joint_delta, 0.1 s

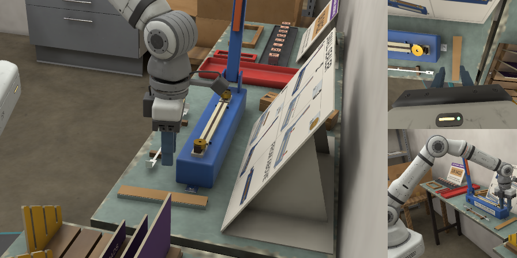R joints 37 41 82 0 57 -28, 553 -376 98, 0 1 -100, -16 -99 -1, 36. Torso joints 443. Base. Camera 506 -1198 592, 10 88 -47, 100 -9 4

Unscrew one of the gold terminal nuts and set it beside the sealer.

R459501472499527385500 B500500500
